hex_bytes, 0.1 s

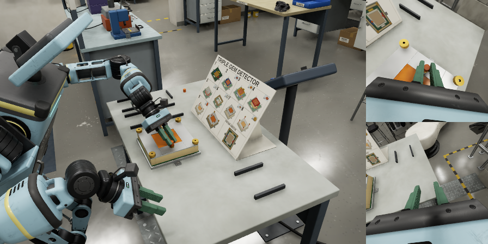R -93 582 516, 75 64 18, 24 0 -97, 34. L -80 673 908, 54 68 -50, -68 0 -74, 15. Base. Camera 749, -3 54 84, 100 5 0

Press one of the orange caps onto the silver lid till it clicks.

800800800800800800B10800800800800800800FFF800800800
